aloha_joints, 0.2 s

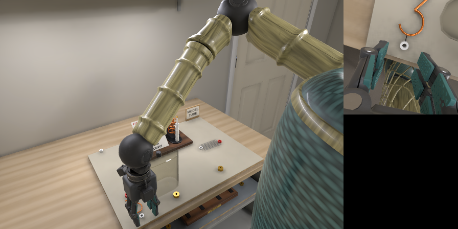R joints 118 -18 66 111 -72 -52 103, 358 331 60, 0 0 -100, 26 -97 0, 50. Torso joints 677. Base. Camera -105 398 648, 82 -29 -49, -34 -94 -2
[2.057, -0.317, 1.160, 1.938, -1.262, -0.910, 1.790, 0.44, 0.677, 0.000, 0.000, 0.000]

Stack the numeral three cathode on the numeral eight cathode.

[2.053, -0.323, 1.150, 1.935, -1.268, -0.901, 1.792, 0.23, 0.677, 0.000, 0.000, 0.000]
